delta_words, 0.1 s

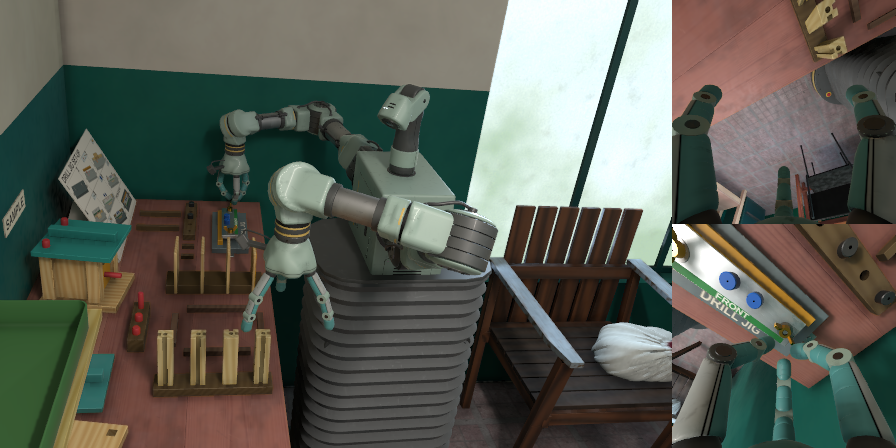R -234 857 1865, 0 100 0, -32 0 95, 21, tips 0 -21 146, 9 12 144, -18 10 147. L -22 657 974, 0 100 0, -18 0 98, 142, tips 0 82 147, 71 -41 147, -71 -41 147. Base. Camera 946, 5 44 90, 99 -10 0

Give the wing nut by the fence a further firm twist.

R left 1 up 1 near 1 ccw 11 open 3t500500500i508498502m500500500 L right 0 tipaway 0 B500500500
